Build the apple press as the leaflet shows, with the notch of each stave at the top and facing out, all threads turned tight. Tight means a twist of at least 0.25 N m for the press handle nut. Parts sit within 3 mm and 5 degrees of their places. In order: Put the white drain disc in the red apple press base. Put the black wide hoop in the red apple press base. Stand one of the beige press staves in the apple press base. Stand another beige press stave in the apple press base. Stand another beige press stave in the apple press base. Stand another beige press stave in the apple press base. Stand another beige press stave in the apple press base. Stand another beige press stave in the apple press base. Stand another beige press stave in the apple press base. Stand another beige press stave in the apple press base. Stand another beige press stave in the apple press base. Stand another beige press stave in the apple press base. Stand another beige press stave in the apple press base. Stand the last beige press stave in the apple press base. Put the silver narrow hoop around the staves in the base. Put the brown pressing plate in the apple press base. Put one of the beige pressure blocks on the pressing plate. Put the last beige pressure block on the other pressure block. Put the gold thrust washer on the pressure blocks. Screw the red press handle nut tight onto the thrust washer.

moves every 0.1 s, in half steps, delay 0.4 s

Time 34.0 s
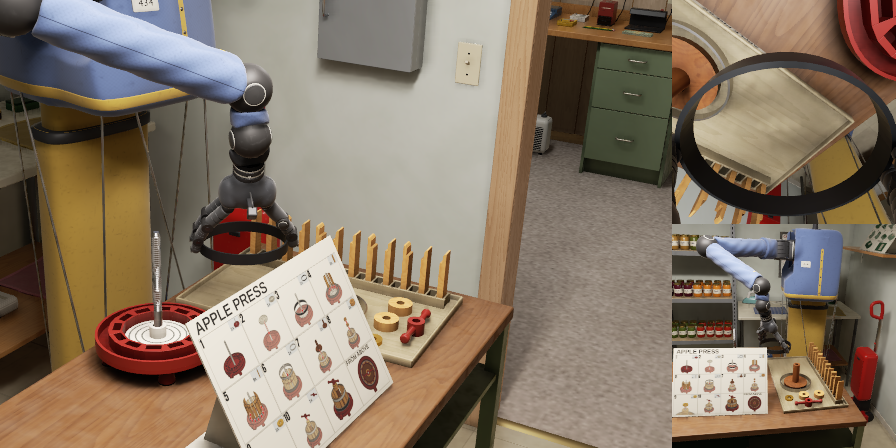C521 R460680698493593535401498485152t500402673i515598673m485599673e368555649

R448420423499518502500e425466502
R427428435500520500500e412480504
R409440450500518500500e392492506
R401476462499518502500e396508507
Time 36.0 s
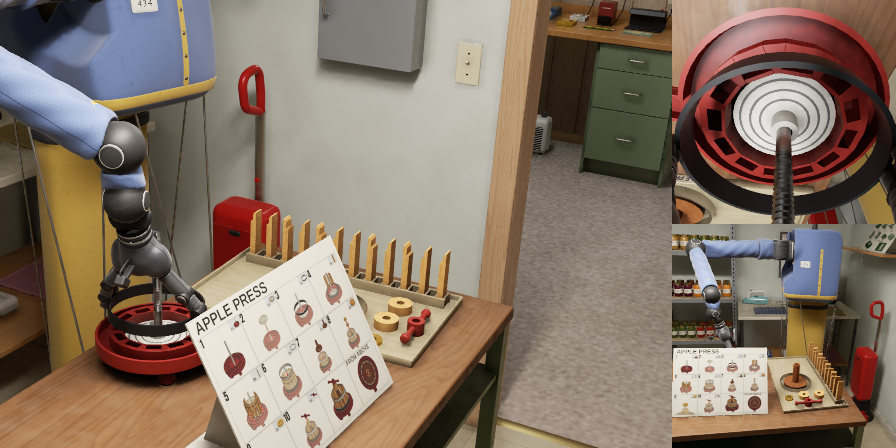C521 R423700655509593535405497533152t500402673i515598673m485599673e322564649

hold
hold
R501498504501500498500
R503500505503500497500
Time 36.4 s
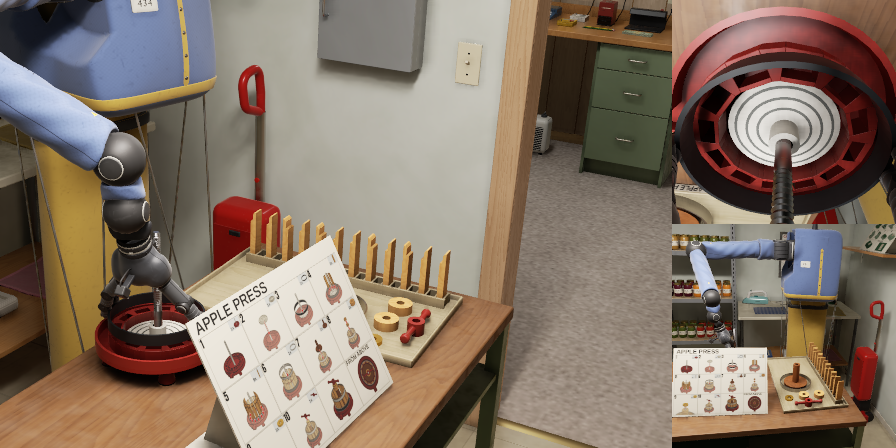C521 R423703655510593534405498533152t500402673i515598673m485599673e323566649

R503504505503500497500
R501506503
R499506502
R499502502
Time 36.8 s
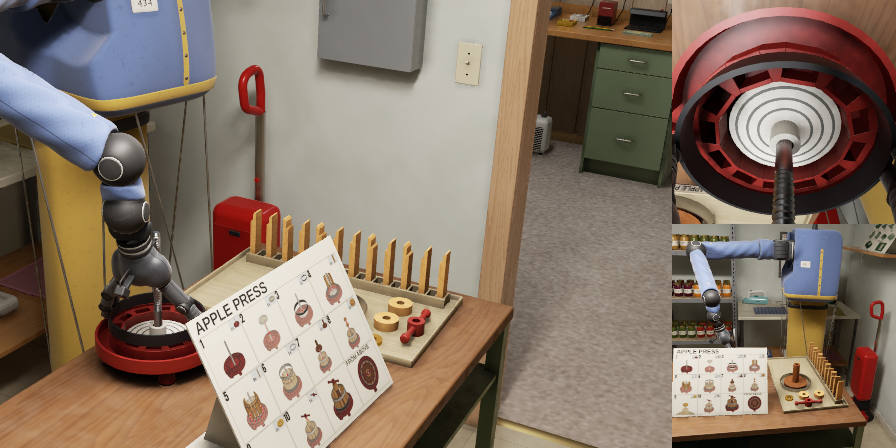C521 R424704655510593535406498533152t500402673i515598673m485599673e323566649

hold
hold
Rt500529510i500476509m500472510
Rt500509504i500492504m500491504
